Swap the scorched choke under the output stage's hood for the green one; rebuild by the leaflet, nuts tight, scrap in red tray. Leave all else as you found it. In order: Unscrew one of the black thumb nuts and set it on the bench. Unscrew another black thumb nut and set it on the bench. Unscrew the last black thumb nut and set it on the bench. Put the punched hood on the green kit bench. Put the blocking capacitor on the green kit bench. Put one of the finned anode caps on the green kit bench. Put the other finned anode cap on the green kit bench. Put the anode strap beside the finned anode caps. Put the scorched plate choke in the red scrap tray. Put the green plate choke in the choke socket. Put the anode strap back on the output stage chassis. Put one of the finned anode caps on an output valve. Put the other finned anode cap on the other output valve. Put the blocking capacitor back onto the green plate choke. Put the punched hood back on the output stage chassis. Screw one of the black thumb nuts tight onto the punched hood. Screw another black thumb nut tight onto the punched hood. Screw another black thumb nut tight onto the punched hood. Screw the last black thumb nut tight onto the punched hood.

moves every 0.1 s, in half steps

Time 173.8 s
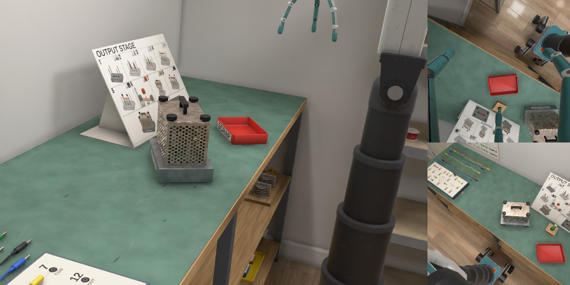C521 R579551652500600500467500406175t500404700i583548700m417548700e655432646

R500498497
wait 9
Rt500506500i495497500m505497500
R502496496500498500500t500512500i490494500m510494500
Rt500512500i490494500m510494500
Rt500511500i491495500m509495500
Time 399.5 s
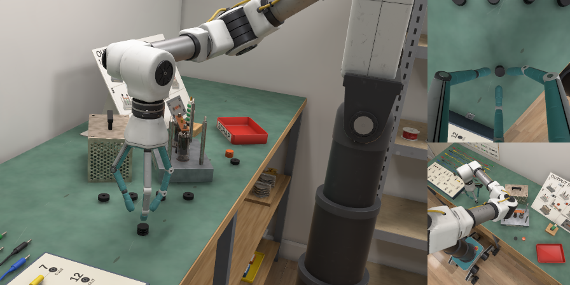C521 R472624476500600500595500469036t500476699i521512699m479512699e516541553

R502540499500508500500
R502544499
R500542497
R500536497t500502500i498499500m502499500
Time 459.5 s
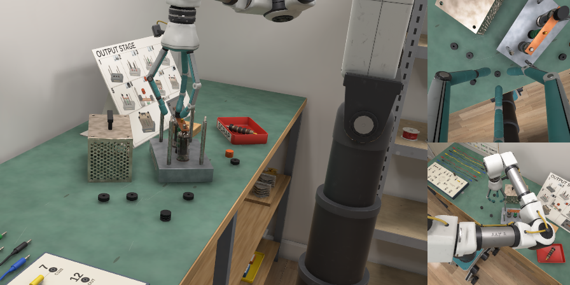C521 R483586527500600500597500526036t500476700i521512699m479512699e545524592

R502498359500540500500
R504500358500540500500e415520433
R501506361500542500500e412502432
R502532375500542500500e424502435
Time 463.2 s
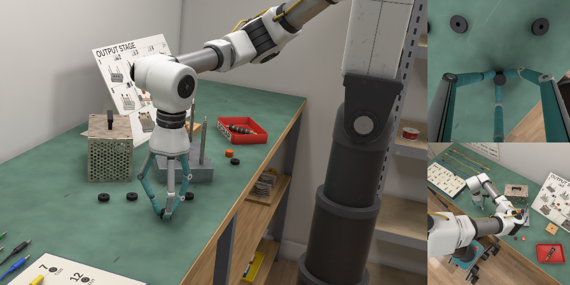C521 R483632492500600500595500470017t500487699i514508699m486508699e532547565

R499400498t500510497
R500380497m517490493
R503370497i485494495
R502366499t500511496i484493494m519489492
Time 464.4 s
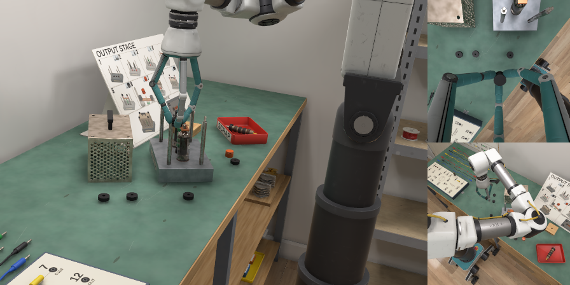C521 R485586516500600500595500470017t500488698i513508699m486508699e537525587

R513498634
R513498634i483494494
R512498629
R512498616
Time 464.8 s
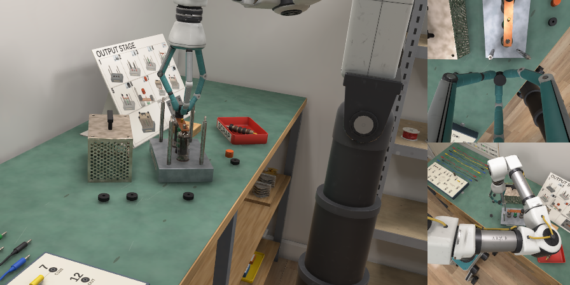C521 R487586539500600500595500470017t500488698i513509699m485508699e553519597

R508498593
R506496562
R504496530
R503498510
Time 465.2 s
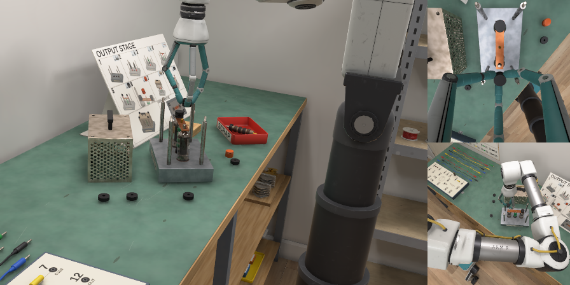C521 R488586552500600500595500470017t500488698i513509699m485508699e562515601

R502498499
Ri484492494m520491492
hold
hold
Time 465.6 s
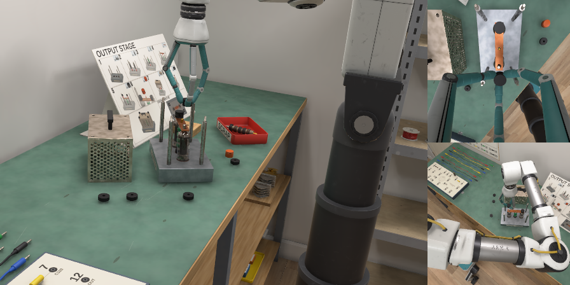C521 R488586552500600500595500470017t500488698i513509699m486509699e562515601

R502518499
R501538502
R501558502t499509497i483493494m519489492
R501562502
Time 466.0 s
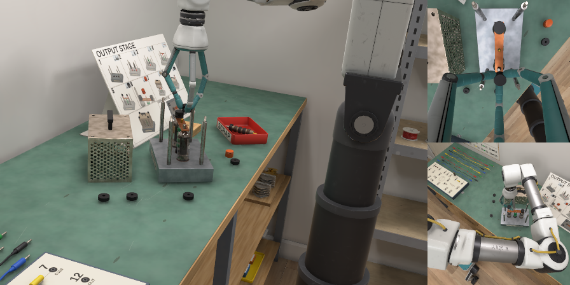C521 R488592553500600500595500470017t500488698i513508699m486509699e562516601

R502552499
R502540499
R500530497
R503524497
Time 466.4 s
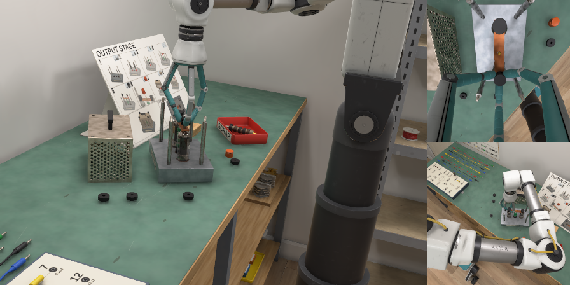C521 R488600553500600500595500470017t500488698i513509699m486509699e563519600

R503516497
hold
hold
hold
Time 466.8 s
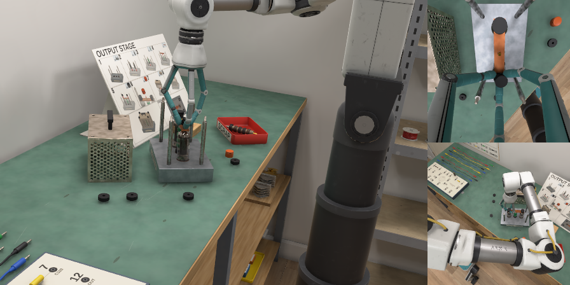C521 R488601553500600500595500470017t500488698i513508699m486510699e563520600

hold
R502486499
R502466499t499509498i483494494m519488493
R500444497
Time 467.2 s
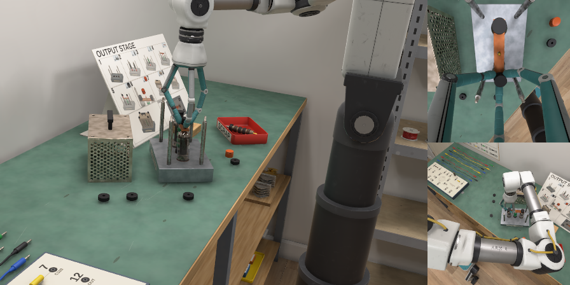C521 R488600553500600500595500470017t500487698i513508699m486509699e563519600

R502430496
R502430496
R502440496t499510497i485495495
R502460496
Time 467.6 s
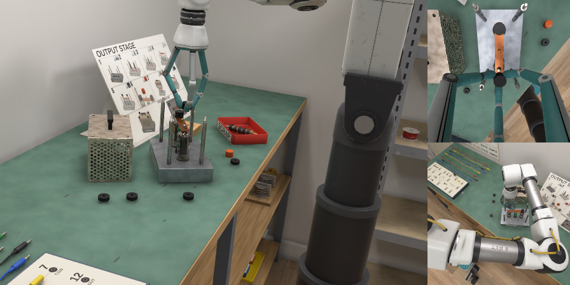C521 R488589553500600500595500470017t500487699i512508698m485508699e563516601

hold
hold
hold
hold
R500518500
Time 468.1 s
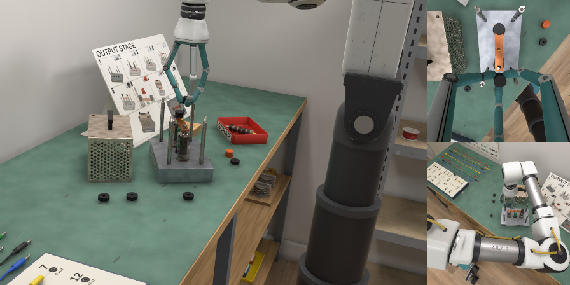C521 R488586553500600500595500470017t500487699i512509698m485508699e562515602

R500538500
R501558502e509510498
R500562500
R502552499
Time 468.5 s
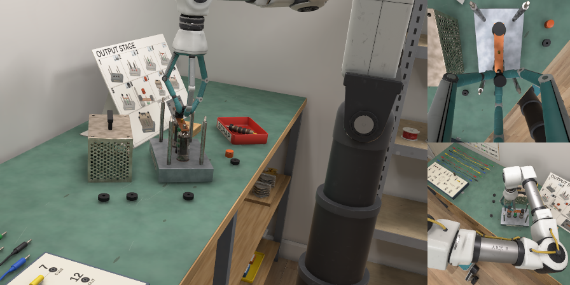C521 R488594554500600500595500470017t500487699i512509698m485508699e563517601

R500540497t499510497i485494495m521490492
R502530499
R502524499
hold
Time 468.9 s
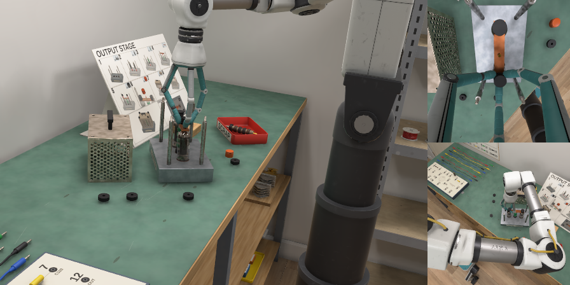C521 R488601554500600500595500470017t500488699i513509699m486509699e563519600

R503508497
hold
hold
hold
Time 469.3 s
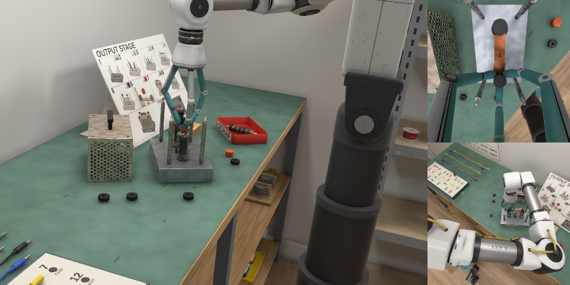C521 R488601554500600500595500470017t500488699i513508699m486509699e563519600

R502486499
R502466499
R502442499t499510497i485495495m519488493
R502428496
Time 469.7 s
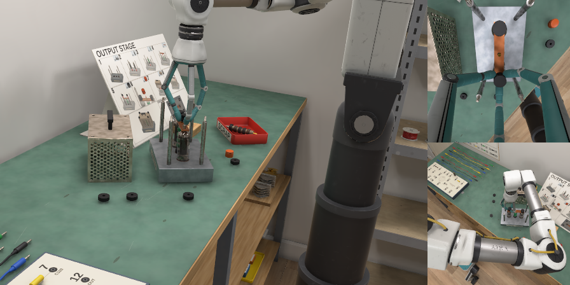C521 R488597554500600500595500470017t500488699i513508699m486509699e563518601

R502430496
R502442496
R500460497
hold
